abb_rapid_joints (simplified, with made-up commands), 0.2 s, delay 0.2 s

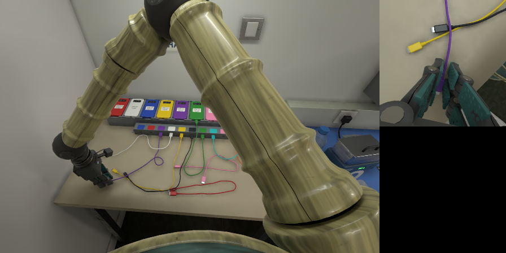R joints 119 -14 49 101 -61 -49 -7, 549 238 841, 2 -12 -99, -99 -14 0, 11. Torso joints 644. Base. Camera 131 -15 1495, 70 -14 -70, -19 -98 0
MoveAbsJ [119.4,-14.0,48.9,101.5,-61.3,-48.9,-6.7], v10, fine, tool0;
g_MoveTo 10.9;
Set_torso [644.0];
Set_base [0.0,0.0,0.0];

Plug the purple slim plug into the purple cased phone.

MoveAbsJ [126.3,-7.1,49.0,107.7,-54.9,-49.5,4.0], v300, fine, tool0;
g_MoveTo 0.0;
